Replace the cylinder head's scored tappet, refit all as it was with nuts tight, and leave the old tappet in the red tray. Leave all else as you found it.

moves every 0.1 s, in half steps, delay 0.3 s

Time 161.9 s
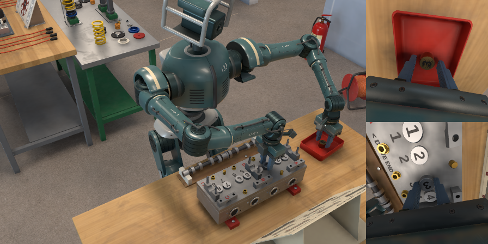C541 R575767492500600500549500413029e507703462 L650790546500600500451500587045e635705614

hold
R500506500501500502515
hold
hold
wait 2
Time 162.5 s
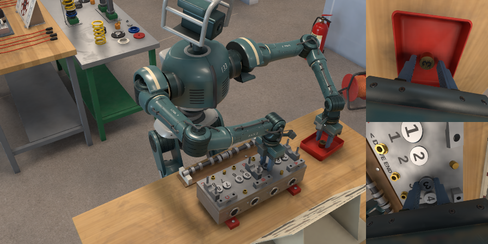C541 R575767492500600500549500413029e507703463 L650790546500600500451500587045e635705614

hold
hold
hold
hold
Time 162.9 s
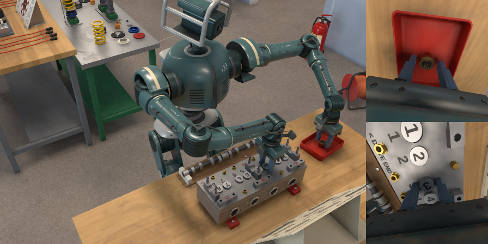C541 R575768492499600500549500413041e507703463 L650790546500600500451500587045e635705614

hold
R500492500 L500482500
R500482500 L498460501
R500468500 L498430501
R500456500500500500496 L498408501500500500496
R500446500 L498396501
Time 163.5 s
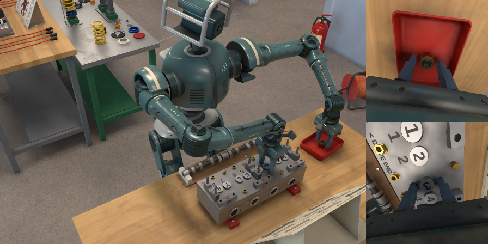C541 R575767492499600500549500413044e507702463 L650787546500600500451500587045e635704615

R500442500 L500392500
R497446499e496466500 L500398500
R493454498 L496408500
R484466497 L485428493
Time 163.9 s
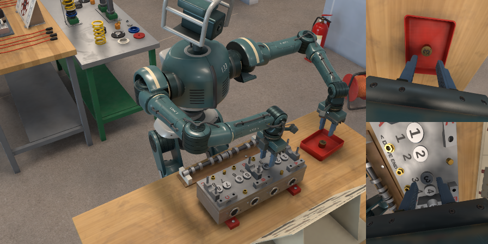C541 R575757492500600500549500413040e506697462 L650767546501600500451500587041e633701619

R475474495 L470448483
R465486492 L450474474
R458494490500498500500 L434490465
R448498487 L418500458
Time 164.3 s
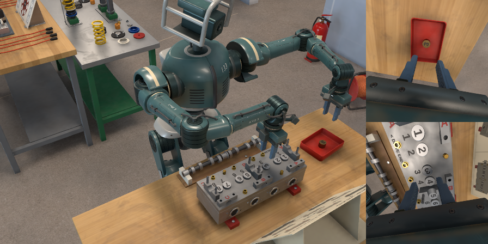C541 R573748492500600500549500413040e503692461 L648749545501600500451500587041e633700618

R439500486e469500486 L407502451e522500449
R432500485e437496474 L400502448e525500435
R428500484 L400500448e525500423
R428500484 L400502448e523502413
